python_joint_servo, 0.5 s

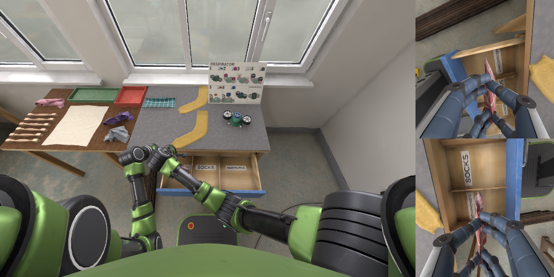R joints -57 18 87 -36 -84 -128, 426 176 859, 2 -9 -100, -100 0 -2, 0, tips 0 -12 144, 12 0 145, -12 1 145. L joints 17 -11 120 29 -76 147, 438 261 852, 2 -13 -99, 95 -32 6, 0, tips 0 11 143, 12 2 145, -12 -1 145. Torso joints 628. Base. Head 0 57. Camera 102 2 1620, 54 0 -84, 0 -100 0
right.servo_j([-0.995, 0.322, 1.515, -0.633, -1.474, -2.239])
right.gripper.move(0.000)
right.move_thumb(0.000, -0.012, 0.144)
right.move_index(0.012, 0.000, 0.145)
right.move_middle(-0.012, 0.001, 0.145)
left.servo_j([0.305, -0.199, 2.099, 0.513, -1.323, 2.571])
left.gripper.move(0.000)
left.move_thumb(0.000, 0.011, 0.143)
left.move_index(0.012, 0.002, 0.145)
left.move_middle(-0.012, -0.001, 0.145)
torso.move(0.628)
base.move(0.000, 0.000, 0.000)
head.move(0.002, 0.999)

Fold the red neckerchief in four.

right.servo_j([-1.041, 0.495, 1.324, -0.696, -1.702, -2.172])
right.move_thumb(0.000, 0.006, 0.135)
right.move_index(0.012, -0.014, 0.139)
right.move_middle(-0.012, -0.012, 0.139)
left.servo_j([0.449, -0.066, 1.990, 0.748, -1.595, 2.469])
left.move_thumb(0.000, -0.005, 0.135)
left.move_index(0.012, 0.015, 0.138)
left.move_middle(-0.012, 0.011, 0.138)
